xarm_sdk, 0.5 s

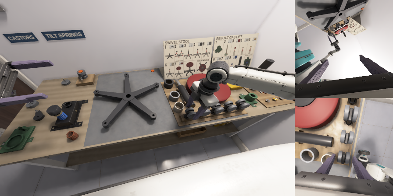R 381 -320 90, 0 0 -100, -100 1 0, 70. L 494 285 332, 0 -100 0, 95 0 31, 128. Base. Head -12 50. Camera 145 -16 556, 63 -13 -77, -21 -98 0
right.set_servo_cartesian([381.2, -319.7, 89.6, 179.9, 0.0, -90.8])
right.set_gripper_position(465)
left.set_servo_cartesian([494.0, 284.8, 331.5, 90.0, 71.8, -0.2])
left.set_gripper_position(850)
base.move(0.0, 0.0, 0.0)
head.move(-12.0, 50.0)

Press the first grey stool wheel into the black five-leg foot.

right.set_servo_cartesian([382.0, -319.6, 72.4, 180.0, 0.0, -90.9])
right.set_gripper_position(226)
left.set_servo_cartesian([494.1, 284.7, 331.1, 89.9, 71.9, -0.3])
head.move(-11.9, 50.0)
